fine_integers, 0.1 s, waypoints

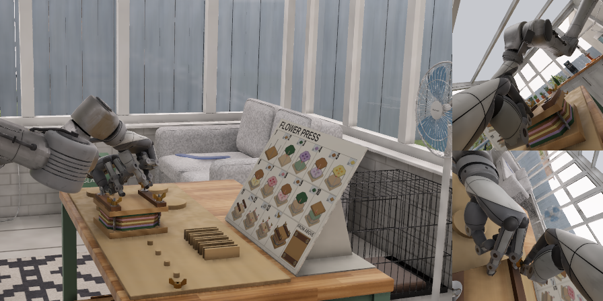R 698 60 110, 37 -21 -91, 70 70 13, 0, tips 18 44 134, 18 57 135, 7 48 68, -11 46 61. L 634 77 81, 31 -73 -61, -23 56 -79, 0, tips 23 -48 87, 18 -52 135, 6 -47 81, -10 -43 72. Base. Camera 274 -1629 526, 34 92 -19, 94 -34 3
69752,6035,10954,10739,24835,-605,0,1754,4422,13366,1818,5738,13510,717,4841,6768,-1076,4631,6059,63421,7674,8085,-5172,26168,-12925,0,2252,-4775,8654,1841,-5214,13466,620,-4719,8073,-1047,-4343,7188,0,0,0

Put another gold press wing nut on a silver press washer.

69718,5924,10586,10875,25163,-535,0,1809,4947,13160,1936,5108,13264,715,4838,6752,-1073,4582,6052,63332,7641,7127,-5209,26278,-12788,0,2236,-4787,8647,2343,-3306,12540,618,-4737,8135,-1120,-4369,7216,56,-26,0
